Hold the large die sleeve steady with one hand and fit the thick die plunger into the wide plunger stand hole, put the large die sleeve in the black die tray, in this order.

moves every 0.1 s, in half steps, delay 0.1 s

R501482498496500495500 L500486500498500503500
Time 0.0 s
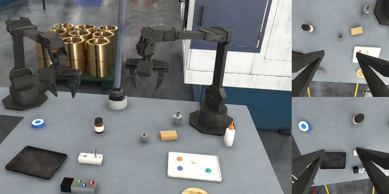C529 R424635484499600502598502483066 L502622478502600501598498481066

L502490501497506505500
L504494505495516504500
R500482500 L511502509491534504500
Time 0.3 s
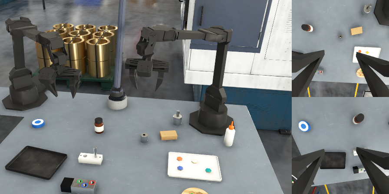C529 R424635484499600502598502483066 L502622478502600501598498481066

L519506516485552505500
L523510523483570509500
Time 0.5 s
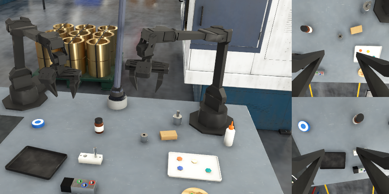C529 R424635484499600502598501483066 L502624477502600500597498475066

L526516527482580510500
L528520528483584513500
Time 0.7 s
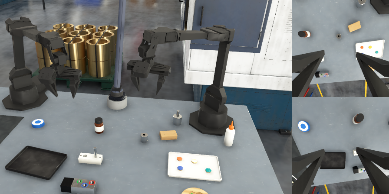C529 R424635484499600502598501483066 L504626479501600496591497458066

L529520529484586516500
L529520529484586519500
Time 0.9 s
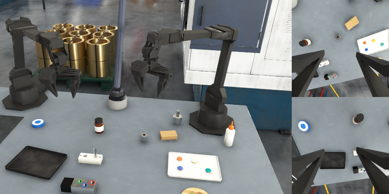C529 R424635484499600502598501483066 L507629481497600492574497433066

L528520531488586521500
L527522530490586522500
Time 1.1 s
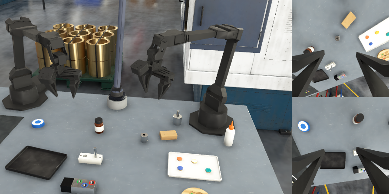C529 R424635484499600502598501483066 L508631483492599491561497421066

L528522528492584521500
L531522526496582523500
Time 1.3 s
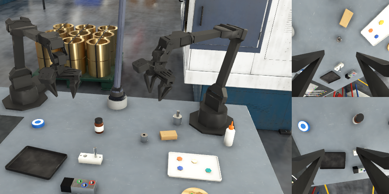C529 R424635484499600502598501483066 L510633486485598491538497408066

L530522527498582522500
L530524527501582522500
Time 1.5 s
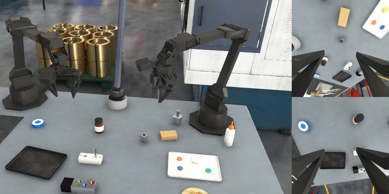C529 R424635484499600502598501483066 L513636488479598494514498401066

L529524529503582523500
L530524532506582522500
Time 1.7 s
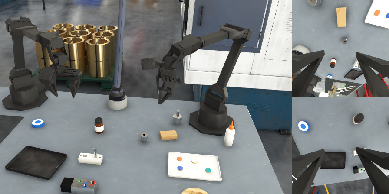C529 R424635484499600502598501483066 L515639490473596501490498401066

L530524532507580520500
L530524532510580518500
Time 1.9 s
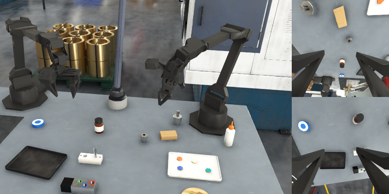C529 R424635484499600502598501483066 L518641492470595509466498406066

L532524533511582516500
L532528533513582513500
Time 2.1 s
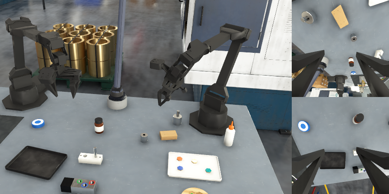C529 R424635484499600502598501483066 L521644495469593521440497420066

L533532531515582509500
L533532531518582506500
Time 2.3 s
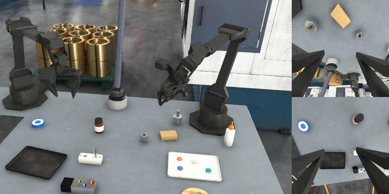C529 R424635484499600502598501483066 L523646497471591528426497433066

L536532530519584504500
L537532531520584502500
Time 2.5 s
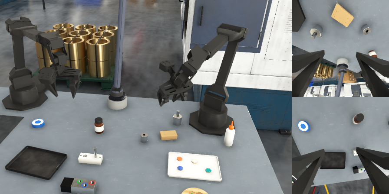C529 R424635484499600502598501483066 L526649500479589540410498457066

L538534530518584501500
L538540530519584500500
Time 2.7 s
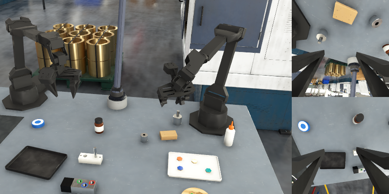C529 R424635484499600502598501483066 L528651502487587547403499474066

L537548531520586498500
L536556530519582495500
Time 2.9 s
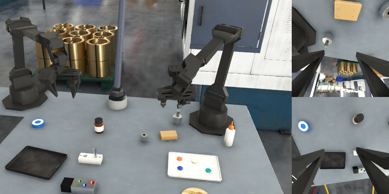C529 R424635484499600502598501483066 L531654504498585553400499497066

L532564528517574494500
L527564525513556494500
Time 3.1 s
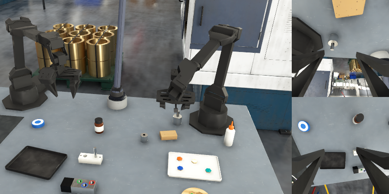C529 R424635484499600502598501483066 L534659506511582556402499520066

L519560523508536495500
L512550519504520498500
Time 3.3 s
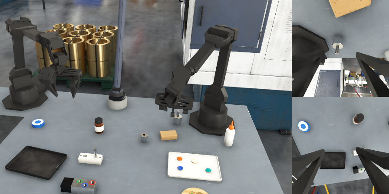C529 R424635484499600502598501483066 L537664508523579557407500538066

L508536514
L506522510
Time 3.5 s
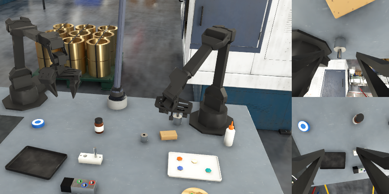C529 R424635484499600502598501483066 L538669510528578556410500544066

hold
hold
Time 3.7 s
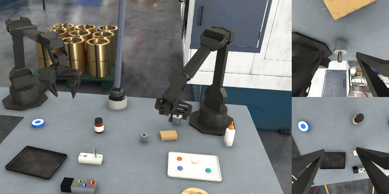C529 R424635484499600502598501483066 L538671510528578556411500545066

hold
hold
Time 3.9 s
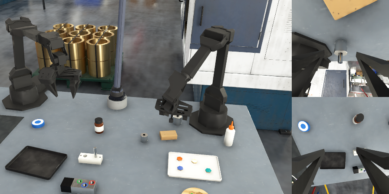C529 R424635484499600502598501483066 L539671510528578556411501545066

L500504507
L502510513
L503520523501502503500
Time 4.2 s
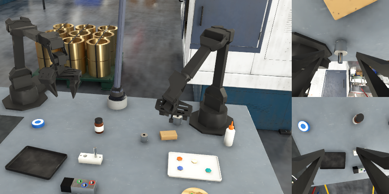C529 R424635484499600502598501483066 L539672510528578556411501545066

L506530534501502503497
L508536542500502504500
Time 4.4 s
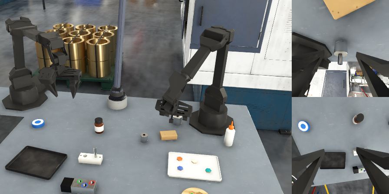C529 R424635484499600502598501483066 L539673512528578556411501545066

L510540546
L511536541
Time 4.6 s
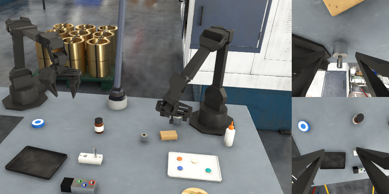C529 R424635484499600502598501483066 L540676515528578556411500545063

L509532536501502503500
L507522527
